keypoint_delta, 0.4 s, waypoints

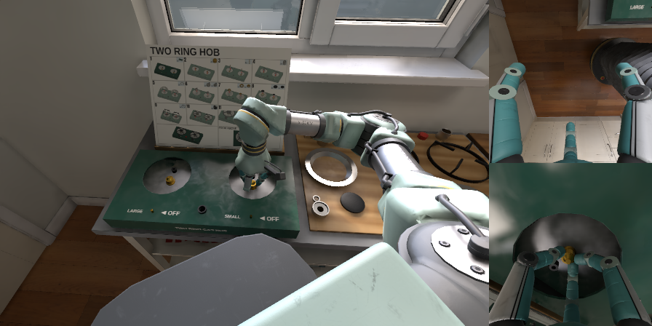R 24 519 373, 0 100 0, -97 0 -26, 16, tips 0 -18 147, 5 13 142, -12 12 146. L -503 274 120, 0 100 0, 90 0 43, 142, tips 0 82 147, 71 -41 147, -71 -41 147. Base. Head -25 49. Camera 559, 0 75 66, 100 0 0

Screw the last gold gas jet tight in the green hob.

R500500503487501494515501506t500519489i496488496m512473486 L500500500500500501500500501 B500500500
